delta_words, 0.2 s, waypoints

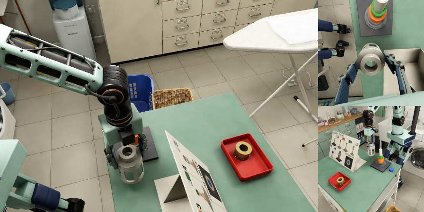R -105 639 401, 0 100 1, 89 -1 45, 75. Camera 1652, -2 73 69, 100 2 0

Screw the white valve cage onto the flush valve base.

R up 40 away 10 ccw 9 close 13
